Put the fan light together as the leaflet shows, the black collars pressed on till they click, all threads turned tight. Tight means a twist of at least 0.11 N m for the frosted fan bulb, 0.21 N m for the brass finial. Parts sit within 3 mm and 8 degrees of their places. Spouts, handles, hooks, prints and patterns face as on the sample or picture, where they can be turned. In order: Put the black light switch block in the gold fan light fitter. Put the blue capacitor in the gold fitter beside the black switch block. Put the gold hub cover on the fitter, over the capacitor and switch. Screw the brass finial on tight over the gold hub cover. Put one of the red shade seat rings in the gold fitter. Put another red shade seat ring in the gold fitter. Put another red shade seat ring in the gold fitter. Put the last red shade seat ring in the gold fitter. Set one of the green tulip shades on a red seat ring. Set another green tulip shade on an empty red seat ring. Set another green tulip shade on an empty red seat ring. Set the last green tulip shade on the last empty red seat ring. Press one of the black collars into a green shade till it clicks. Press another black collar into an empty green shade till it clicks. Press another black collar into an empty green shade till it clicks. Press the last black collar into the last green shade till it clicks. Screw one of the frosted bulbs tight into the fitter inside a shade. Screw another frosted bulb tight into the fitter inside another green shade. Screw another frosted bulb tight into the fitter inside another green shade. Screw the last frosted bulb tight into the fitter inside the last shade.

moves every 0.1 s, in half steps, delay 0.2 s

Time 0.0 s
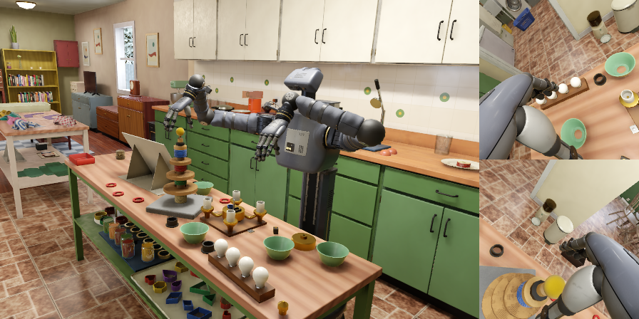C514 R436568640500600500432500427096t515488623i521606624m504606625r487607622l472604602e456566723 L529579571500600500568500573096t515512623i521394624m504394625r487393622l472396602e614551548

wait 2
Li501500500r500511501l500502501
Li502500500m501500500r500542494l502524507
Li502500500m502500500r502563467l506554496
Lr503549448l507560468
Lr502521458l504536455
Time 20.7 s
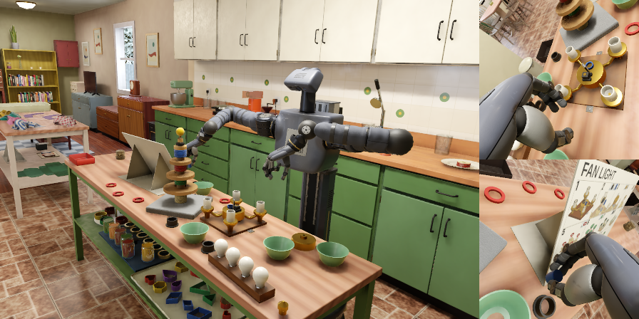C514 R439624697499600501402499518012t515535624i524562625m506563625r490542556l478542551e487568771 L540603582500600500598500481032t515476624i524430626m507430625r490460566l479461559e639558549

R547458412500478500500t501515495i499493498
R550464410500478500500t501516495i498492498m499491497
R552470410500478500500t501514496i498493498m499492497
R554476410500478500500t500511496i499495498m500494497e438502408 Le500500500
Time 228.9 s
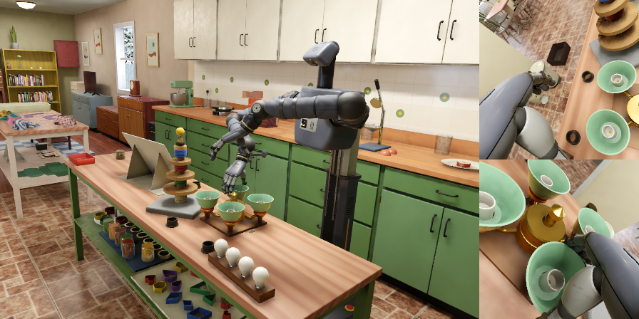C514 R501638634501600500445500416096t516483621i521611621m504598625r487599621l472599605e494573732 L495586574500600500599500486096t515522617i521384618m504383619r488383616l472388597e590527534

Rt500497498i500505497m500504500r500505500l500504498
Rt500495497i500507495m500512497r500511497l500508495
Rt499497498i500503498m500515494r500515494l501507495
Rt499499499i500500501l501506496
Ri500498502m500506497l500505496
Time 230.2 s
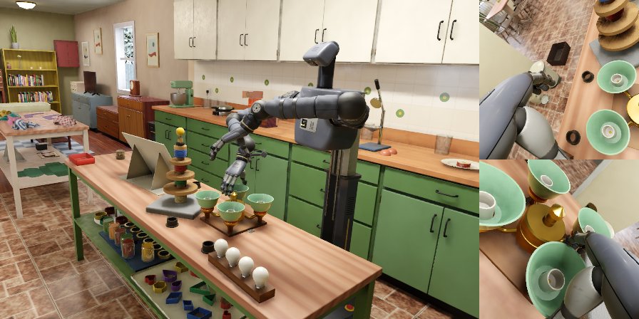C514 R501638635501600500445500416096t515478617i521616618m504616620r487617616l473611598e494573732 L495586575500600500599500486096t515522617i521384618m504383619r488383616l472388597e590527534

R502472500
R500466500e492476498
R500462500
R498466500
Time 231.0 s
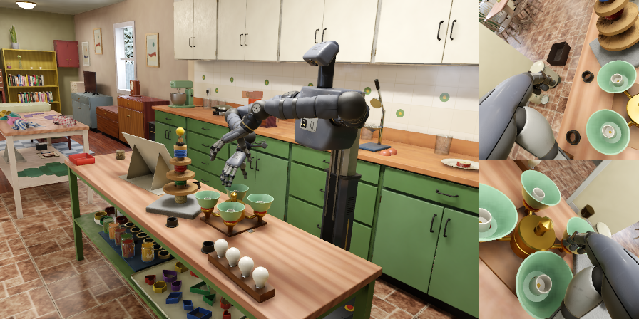C514 R501627635501600500445500416096t515478617i521616618m504616620r487617616l472614596e492567733 L495586574500600500599500486096t515522617i521384618m504383619r488383616l472388597e590527534

hold
Ri500499500m500499500
Rt499502502i498497502m500483502r500491503l500499501
Rt499505504i496494504m500448491r500464502l501479510
Rt500509505i495491505m502435467r502430476l504444505
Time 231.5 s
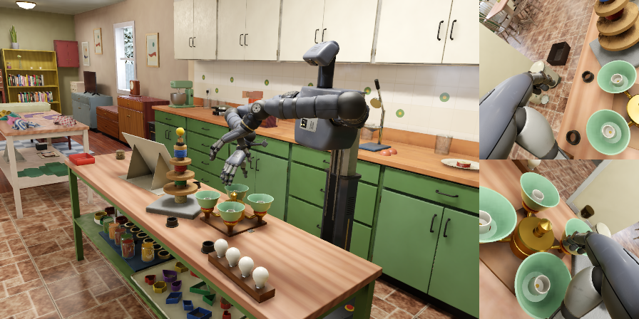C514 R501626635501600500445500416096t515478617i521615619m504615620r487617616l472614596e492566733 L495586574500600500599500486096t515522617i521384618m504383619r488383616l472388597e590527534

Rm502454458r502438456l507431477
Rm502481470r503468453l505454456
Rt500502501m501495488r501493474l503484462
Rm501498494l501498485
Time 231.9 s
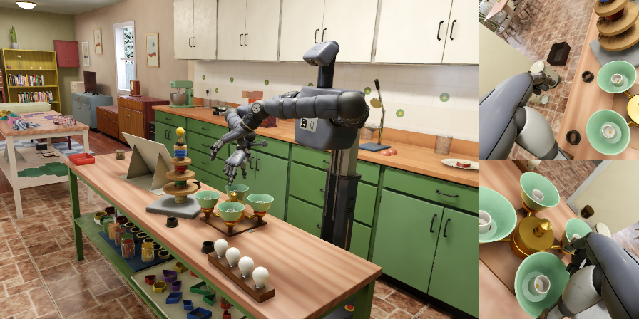C514 R501626635501600500445500416075t515487623i516607623m506547584r489543584l477545588e492566733 L495586574500600500599500486096t515522617i521384618m504383619r488383616l472388597e590527534

Rm500499496l501500498
Rm500500497r500500498l501500498
R498500504500502500500t500508502i499486502l500501497
R492498510500506500500t500512502i499483502
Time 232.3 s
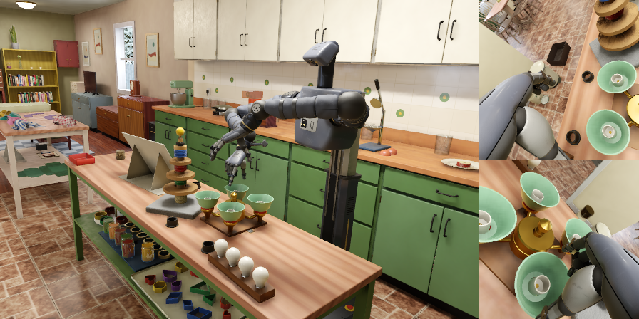C514 R501626635501600500445500416072t515488623i515606624m506543575r490540568l479538563e492566733 L495586574500600500599500486096t515522617i521384618m504383619r488383616l472388597e590527534

R483500523500514500500t500511501i500485501
R473502535500520500500t500510500i500489500
R466504549500526500500t500509500i500496500
R460504562500532500500t500510500i500496500
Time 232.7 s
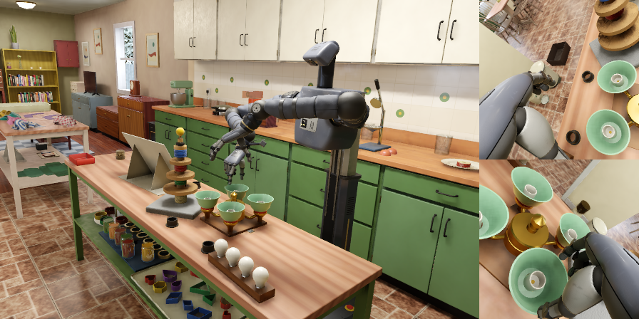C514 R499626638501600500440500420051t515500625i515588626m506544574r490540566l478539560e493566735 L495586574500600500599500486096t515522617i521384618m504383619r488383616l472388597e590527534

R457508568500536500500t500501500i500497500
R455512572500536500500t500501500i500494500m500500497r500500497l501500498
R455514576502536500500t500502500i500499500m500499500r501500500l501500500
R453516578502536502500t500502500m500500501r500500501
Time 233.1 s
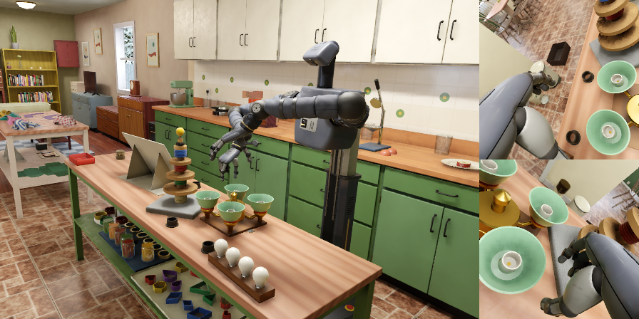C514 R490627651501600500422500437040t515508625i515582626m506544574r490540566l478539560e496565745 L495586574500600500599500486096t515522617i521384618m504383619r488383616l472388597e590527534

R453522580500536502500t500502500l500500501
R451524584500536500500t500500499i500498500
R449528586500534500500t500503500i500495500m500500497r500500498l500500498
R447530584500534500500t500500499i501500500m500500499r501500500l500499500
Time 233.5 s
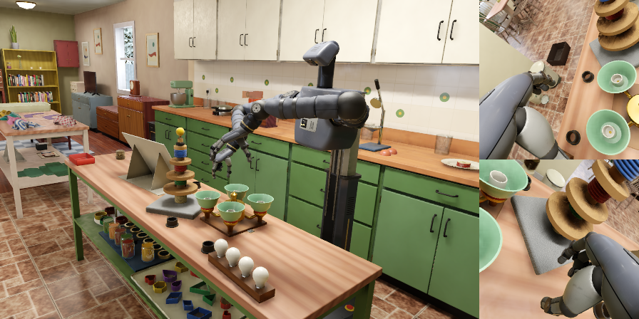C514 R480631668500600500409500460038t515510625i515582626m506544574r490540566l479539560e502564756 L495586574500600500599500486096t515522617i521384618m504383619r488383616l472388597e590527534

R447532584500532500500t500501500i500503500m500500501r500500501
R447532584500530500500r500500501l500500501
R445532582502528502500
R443532580502526502500
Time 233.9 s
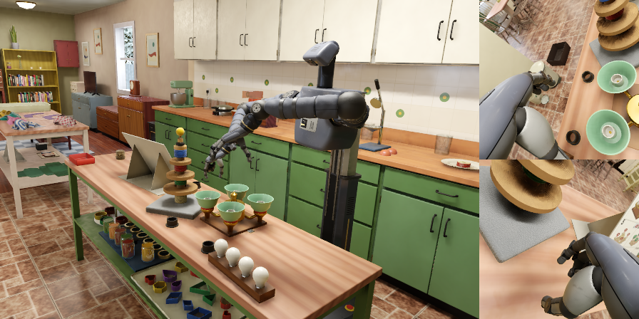C514 R469638686501600499401501483036t515511624i515581626m506544574r490540566l479538560e508562765 L495586574500600500599500486096t515522617i521384618m504383619r488383616l472388597e590527534

R439532578500526500500e506490510
R439532574500524500500
R441528566500520502500
R450524554500514500500
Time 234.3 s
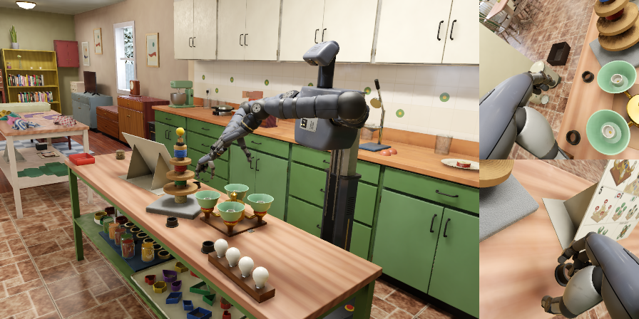C514 R456645703501600500400501503036t515511624i515582626m506544574r490540566l478539560e511560769 L495585574500600500599500486096t515522617i521384618m504383619r488383616l472388597e590527534

R462518540500510500500
R473514527502508502500
R485508517
hold
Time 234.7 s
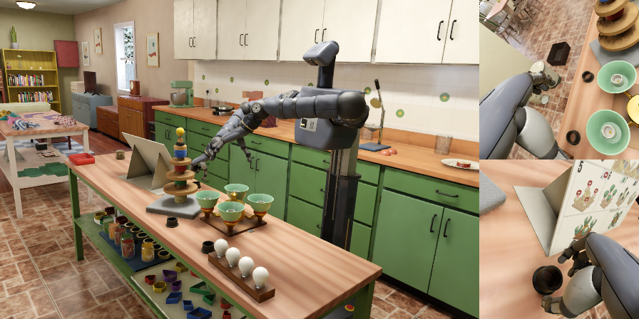C514 R446650714500600500401500513036t515511624i515582626m506544574r490540566l478539560e511561769 L495586575500600500599500486096t515522617i521384618m504383619r488383616l472388597e590527534

R500500502500500500500
hold
R500500500
R500506498
R500514498
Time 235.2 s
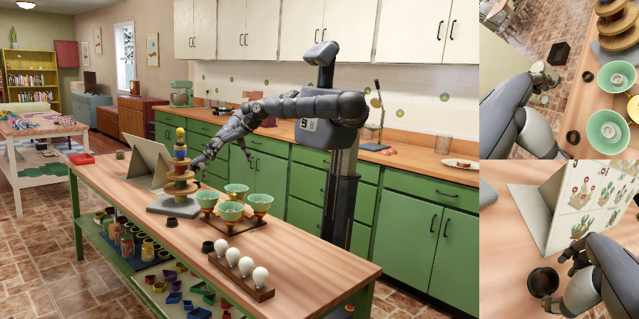C514 R445650716500600500401500514036t515511624i515582626m506544574r490540566l478539560e511561768 L495586574500600500599500486096t515522617i521384618m504383619r488383616l472388597e590527534

R500522500
R500526500
R498524500t500505500i500496500
R500520502
